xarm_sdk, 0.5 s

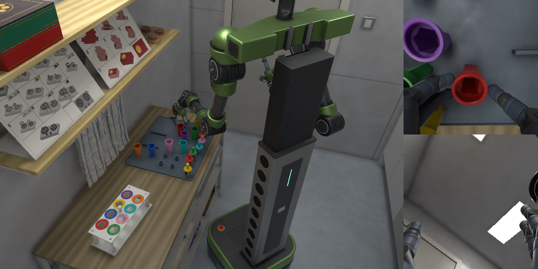R 304 -222 1351, 20 -1 98, -98 1 20, 126, tips 0 -75 146, 12 74 147, -12 74 147. L 576 198 859, -1 0 -100, 82 57 -1, 43, tips 0 30 145, 12 -29 147, -12 -29 146. Base. Camera -906 925 2122, 67 -40 -63, -51 -86 1
right.set_servo_cartesian([304.2, -222.1, 1351.3, 11.3, -0.3, 89.5])
right.set_gripper_position(850)
right.move_thumb(0.0, -74.9, 145.6)
right.move_index(11.5, 73.7, 146.7)
right.move_middle(-11.5, 73.7, 146.7)
left.set_servo_cartesian([575.9, 198.4, 859.1, -179.5, 0.0, 124.8])
left.set_gripper_position(289)
left.move_thumb(0.0, 30.5, 145.4)
left.move_index(11.5, -29.5, 146.7)
left.move_middle(-11.5, -29.5, 146.4)
base.move(0.0, 0.0, 0.0)

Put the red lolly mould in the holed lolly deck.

right.set_servo_cartesian([304.2, -222.3, 1351.2, 11.2, -0.3, 89.5])
right.move_thumb(0.0, -74.8, 145.6)
right.move_index(11.5, 73.6, 146.8)
right.move_middle(-11.5, 73.6, 146.8)
left.set_servo_cartesian([576.1, 199.1, 886.3, -179.5, 0.0, 124.8])
left.set_gripper_position(165)
left.move_thumb(0.0, 23.3, 144.8)
left.move_index(11.5, -23.4, 146.0)
left.move_middle(-11.5, -24.4, 145.7)
base.move(0.1, -0.1, 0.0)
